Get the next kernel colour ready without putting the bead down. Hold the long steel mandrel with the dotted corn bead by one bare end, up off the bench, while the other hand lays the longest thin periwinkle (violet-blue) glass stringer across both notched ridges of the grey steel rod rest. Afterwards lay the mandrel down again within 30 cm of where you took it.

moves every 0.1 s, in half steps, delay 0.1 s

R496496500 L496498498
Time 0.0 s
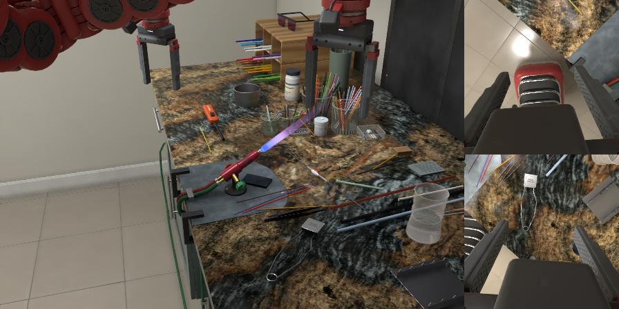C529 R540582430500600500585500448080e492520436 L454604524500600500586500448080e422533486

R498504502500496498500
R502514506500492498460e502518504 Le504500504
R510534516500482494460e504534508
R520558526500470492460e502548512
R528582536500458488461
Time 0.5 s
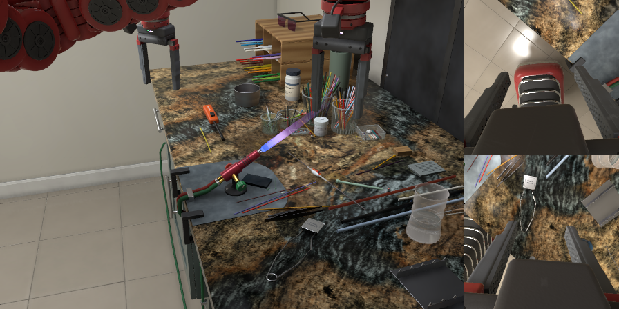C529 R541584431501600500587499451051e492522437 L454604524500600500586500448080e422533486

R534600546500448484500
R540610552500442482500
R540616554500440480500e498582518 Le504500504
R542618554500440480500
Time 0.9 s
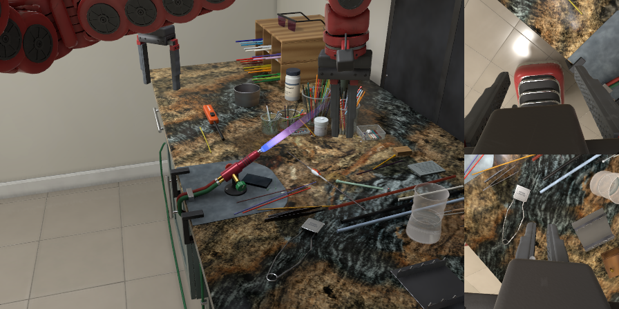C529 R547598437507600501596494474012e492530439 L454604524500600500586500448080e422533486

R542620554500440480500
R544618556500438478500
R542620556500438478500
R538616554500440480500
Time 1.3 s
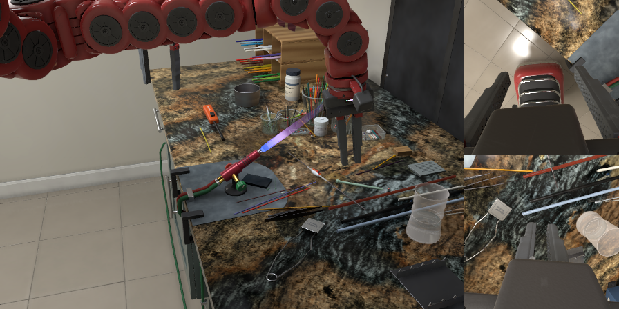C529 R554617446515599504599485506012e493542441 L454604524500600500586500448080e422533486

R538604552502444480500
R530586542502454484500
R522564532502466488500e526536498
R510542518502478492500e518524496
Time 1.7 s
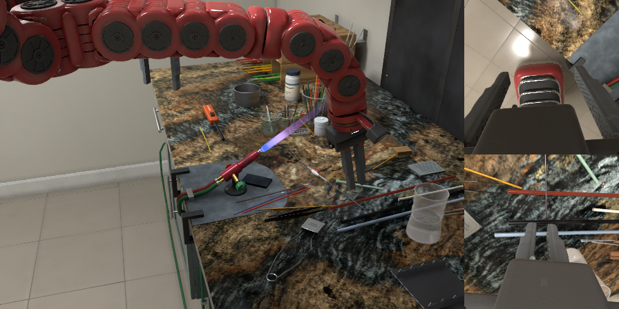C529 R560635454522597510590476535012e497551442 L454604524500600500586500448080e422533486

R506518510e512510500
Re506504500
hold
hold
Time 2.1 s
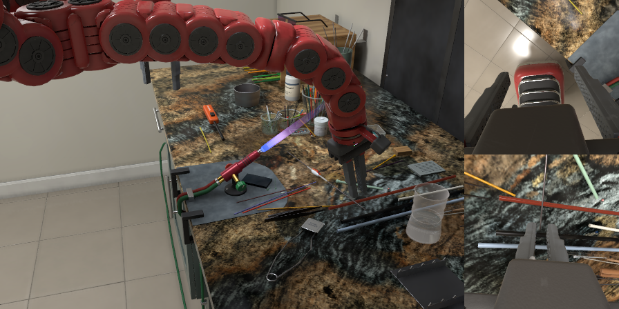C529 R562640457524596512586473543012e500553441 L454604524500600500586500448080e422533486

hold
hold
hold
R496496498
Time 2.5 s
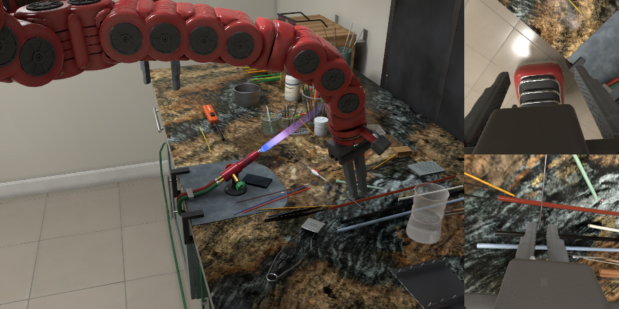C529 R562640457524596513586472543012e500553441 L454604524500600500586500448080e422533486

R494494498
hold
R494494498
hold
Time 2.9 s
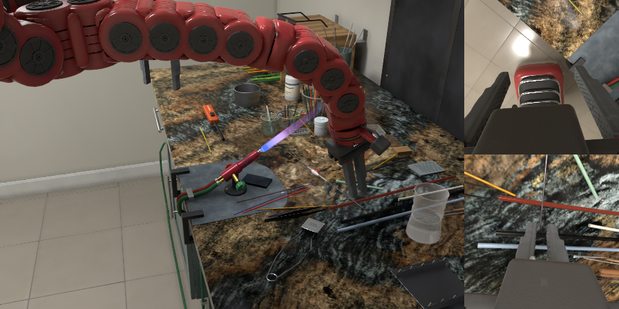C529 R562640456524596513586472543012e500553441 L454604524500600500586500448080e422533486

hold
hold
R498500500
R500508502
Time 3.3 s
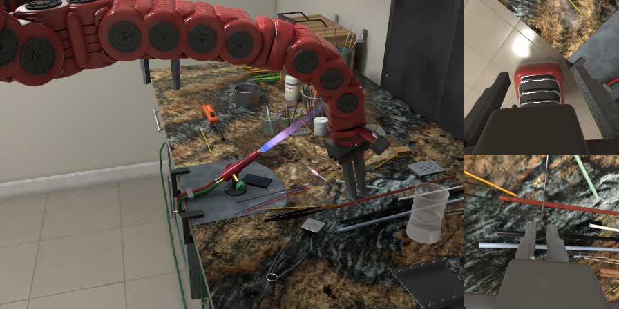C529 R561640456524596513586472543012e499552441 L454604524500600500586500448080e422533486

R502518502
R504528502
R506536502500502500500
R506538504
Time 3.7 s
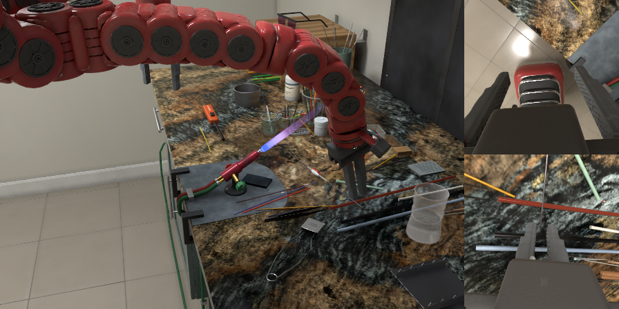C529 R562642457524596513586473543012e500555441 L454604524500600500586500448080e422533486

R506530504
R502524502500500498500
R498514502
R498504502
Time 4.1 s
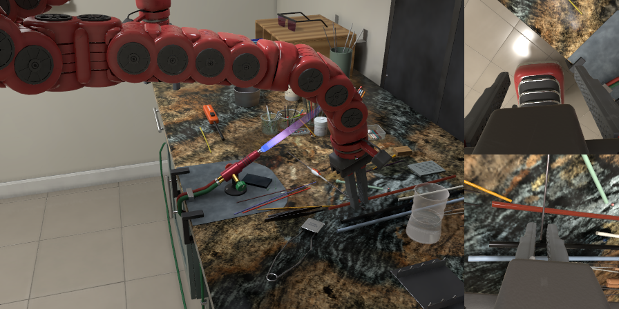C529 R563648457524596512586473543012e501563440 L454604524500600500586500448080e422533486

R498500500
R498498500500500500495
R498500498
hold
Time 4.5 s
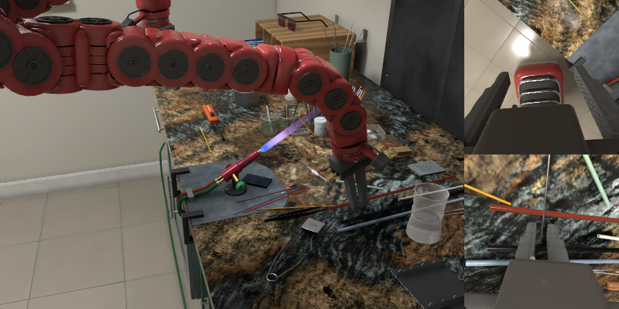C529 R564649458525596512586472543012e501564440 L454604524500600500586500448080e422533486

R496502498
hold
R494498498
hold
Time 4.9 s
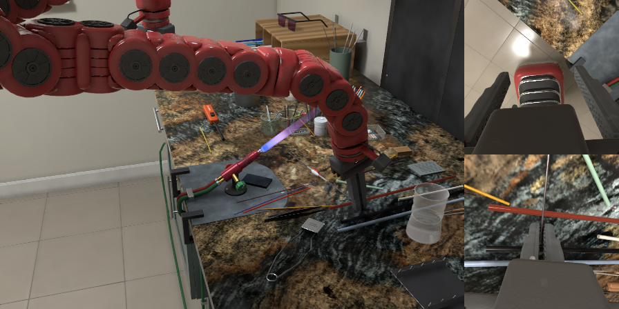C529 R564650458525596512586473543005e501565440 L454604524500600500586500448080e422533486

R494496498500500500495
hold
hold
hold
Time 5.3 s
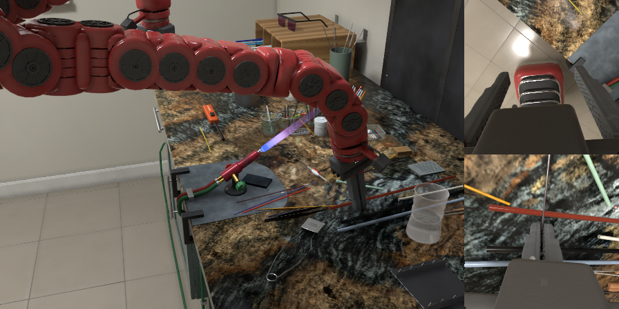C529 R564650458524596512586473543001e501565440 L454604524500600500586500448080e422533486

hold
R496492498
R496484500
R496472500
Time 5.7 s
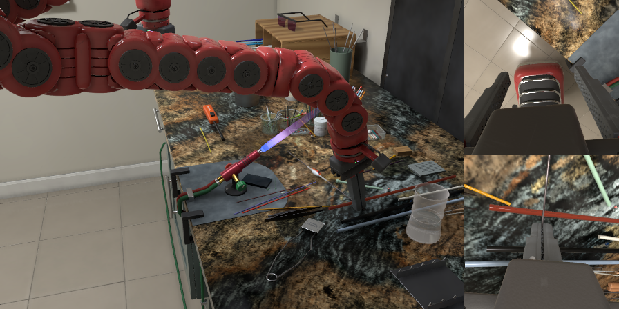C529 R564650458524596512586473543001e501565440 L454604524500600500586500448080e422533486

R496460500
R496450500
R498448498
R498454500
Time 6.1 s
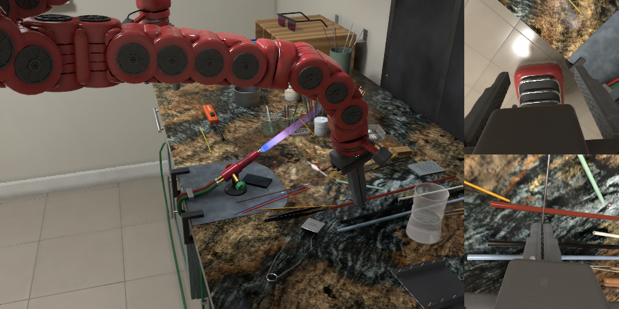C529 R564646458524596512586473543001e501561441 L454604524500600500586500448080e422533486

R496466498
R496478498
hold
hold
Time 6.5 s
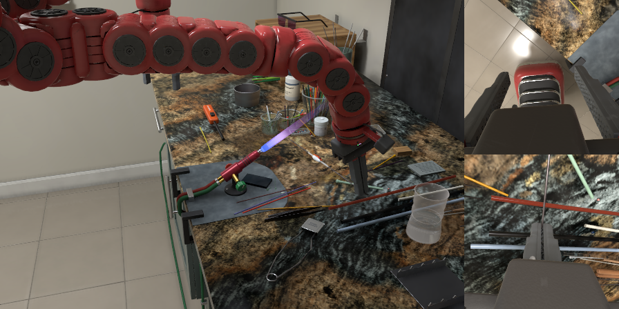C529 R564640458524596512586473543001e500557441 L454604524500600500586500448080e422533486

hold
hold
R488494504500494498500 L504502498502508498460
R478492510500488498500e490482508 L510506496506518494460
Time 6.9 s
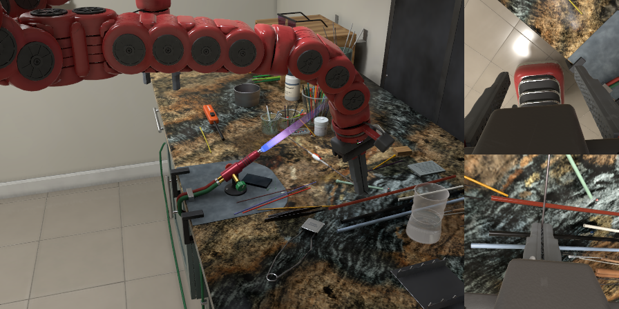C529 R564640458524596512586473543001e500557441 L454604524500600500586500448080e422533486

R456488524500474500500e484462516 L524518494510538490460
R436486538500462500500 L538526490514556484460
R420486548500452500500e460466526 L550534488520572480465e496556466
R416488552500450500500e452480528 L558538484522582478500e490568462
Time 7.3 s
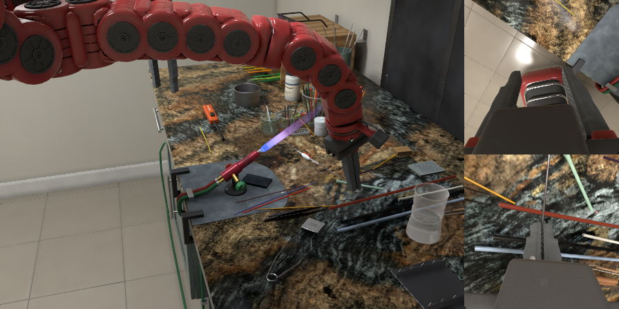C529 R559639461524596515581472552001e498551443 L458607523504600504576499436043e422534483

R428488544500458502500 L562540486526588476500
R444490530500468502500 L564540484524586476500
R466492518 L554536484522576480500e484566488
L544528486518562484500e478572502
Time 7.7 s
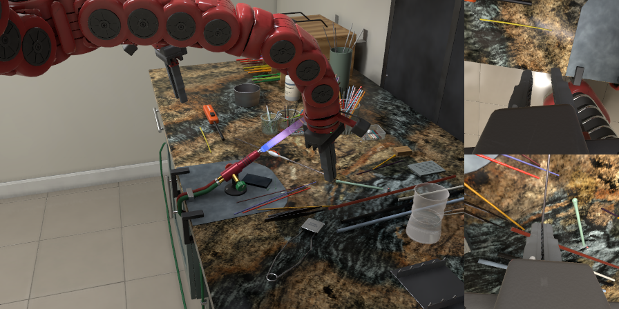C529 R548637468519596520566472570001e491548447 L467613521519598510541501409022e420544478

R490496504 L536522486514552486500e474576514
L532520486512546488500e476566518
L536524486514552486500e472576534
L548530484518566482500e464592554
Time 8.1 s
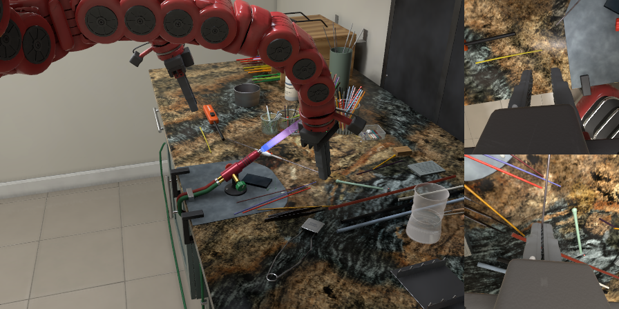C529 R546637469518596521564472572001e490547447 L474617519529595511514507401022e417554478

L556538478520580478500e464602570
L560544472522588476500e470594562
L558544470520588476500e486576550
L554540472520582478500
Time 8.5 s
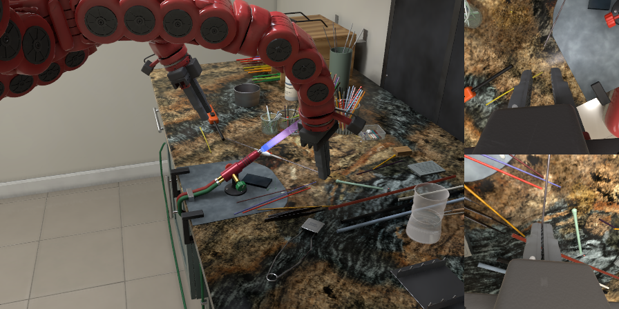C529 R546637469518596521564472572001e490547447 L483623517542591507475519405022e412568486

L548528478516568480500
L536518486514552484500
L524508492508534488500
hold
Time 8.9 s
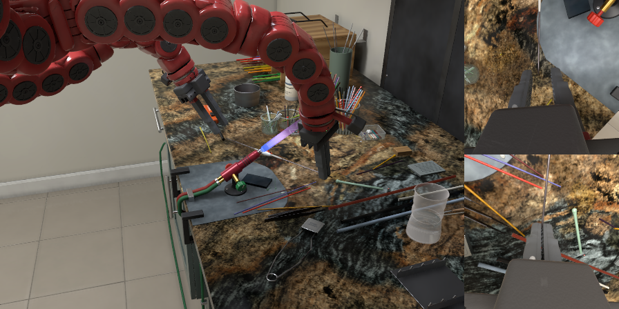C529 R546637469518596521564472572001e490547447 L491629513551586497443531424022e412576491

hold
L498496498502502498500
hold
hold
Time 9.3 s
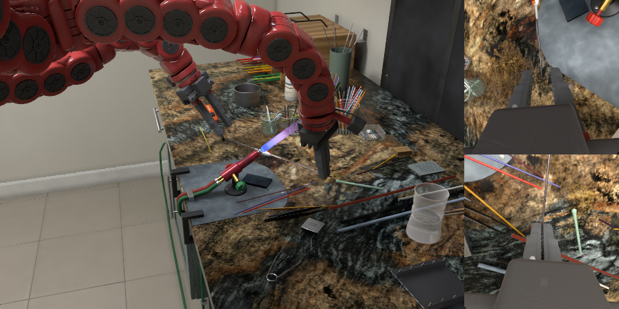C529 R546637469518596521564473572001e490547447 L492630512553585494438534429022e412577492

L502502500
L506510500
L512520500
L518528500
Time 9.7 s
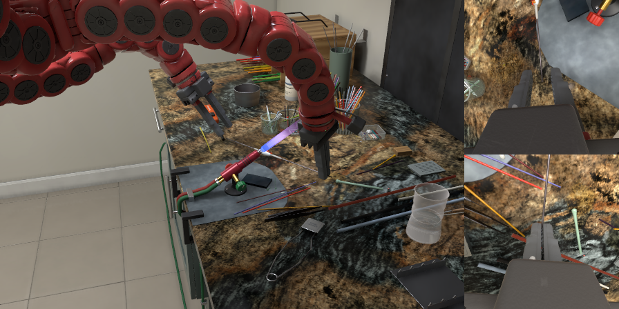C529 R546637469518596521564472572001e490547447 L493630512553585494438534429022e413577491

L520534498
L518534498500500500500
L514524496
L508514500
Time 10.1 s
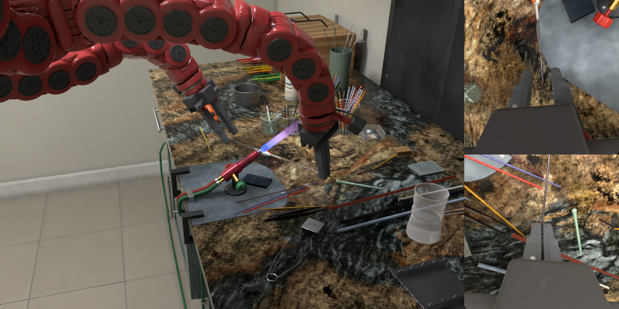C529 R546637469518596521564472572001e490547447 L496635512553585494438534429022e417576490

hold
L500502498
hold
hold
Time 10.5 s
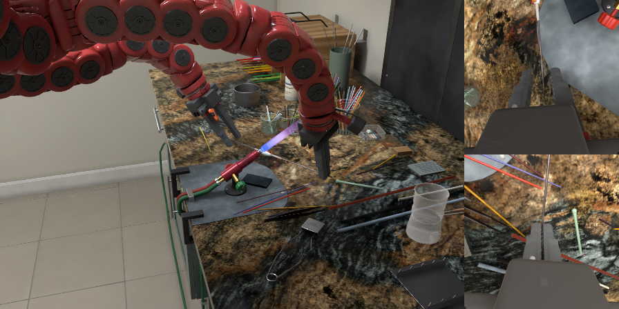C529 R546637469518596521564472572001e490547447 L498637512553584494438534430022e418576490

hold
L496498498500500500478
hold
hold
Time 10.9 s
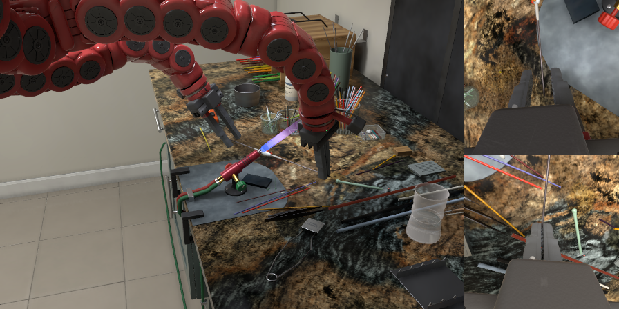C529 R546637469518596521564473572001e490547447 L498638512553585494438534430022e419576490

hold
hold
hold
hold
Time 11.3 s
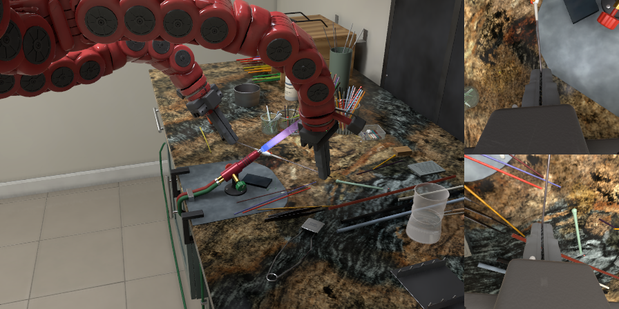C529 R546637469518596521564473572001e490547447 L498638512553585494438534430001e419576490

hold
hold
hold
L494494498
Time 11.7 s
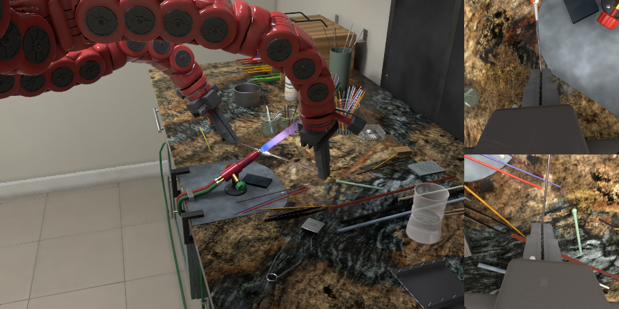C529 R546637469518596521564473572001e490547447 L498638512553585494438534430001e419576490

hold
hold
hold
hold
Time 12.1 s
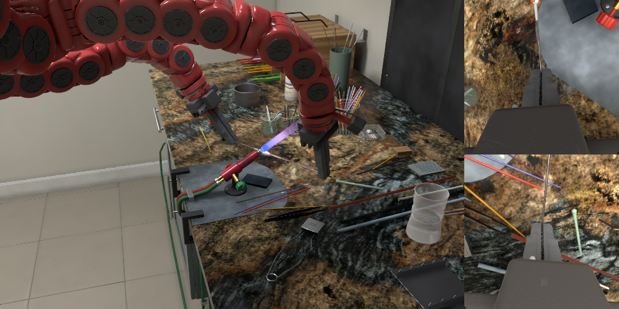C529 R546637469518596521564473572001e490547447 L498638512553585494438534429001e418576489

R498496498500500498512
hold
L496496500
hold
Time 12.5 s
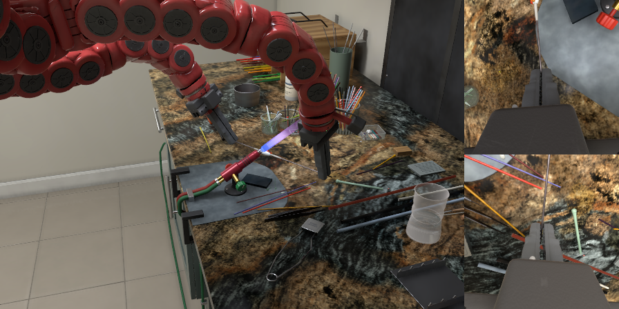C529 R546637469518596521563472572011e490546447 L497637512553585494438534429001e418576489

R496498498e496514506
Re492524508
Re488538512
R498496500500500500500e486544510
